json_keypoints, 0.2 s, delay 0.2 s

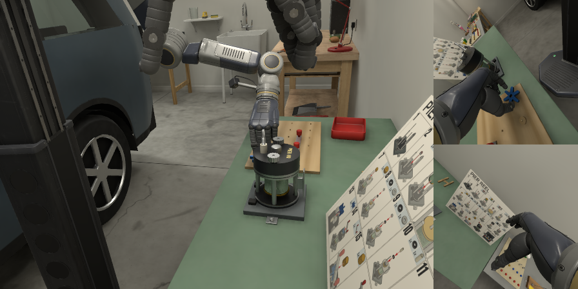R 369 -393 1248, 0 0 -100, 100 0 0, 96, tips 15 -12 123, 21 106 124, 4 106 125, -13 107 122, -28 104 102. L 409 152 898, 0 -3 -100, 23 97 -3, 22, tips 15 -21 125, 15 -73 125, 6 -44 73, -10 -40 62, -22 -40 57. Base. Camera 389 -649 1288, -11 90 -42, 99 8 -8
{"right": {"points": [369.2, -392.8, 1367.9, 310.8, -392.6, 1248.0, 426.8, -392.6, 1247.7], "thumb": [14.9, -12.0, 123.1], "index": [21.1, 105.6, 124.2], "middle": [3.9, 106.3, 125.3], "ring": [-12.6, 106.7, 121.6], "little": [-28.2, 104.3, 102.2]}, "left": {"points": [409.4, 156.2, 1017.5, 413.7, 172.8, 896.9, 403.9, 132.1, 898.2], "thumb": [15.0, -21.4, 124.5], "index": [15.2, -72.7, 125.5], "middle": [6.0, -44.0, 73.2], "ring": [-9.8, -40.0, 62.4], "little": [-21.9, -39.6, 56.6]}, "base": [0.0, 0.0, 0.000]}

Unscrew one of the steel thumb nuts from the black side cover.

{"right": {"points": [369.1, -393.1, 1367.9, 310.7, -392.8, 1248.1, 426.7, -392.7, 1247.7]}, "left": {"points": [409.3, 156.2, 1017.5, 422.3, 208.8, 895.7, 395.2, 96.1, 899.3], "thumb": [14.8, 12.5, 122.5], "index": [20.3, -104.0, 124.2], "middle": [5.1, -100.0, 125.3], "ring": [-9.7, -39.5, 65.3], "little": [-21.2, -38.9, 59.1]}}
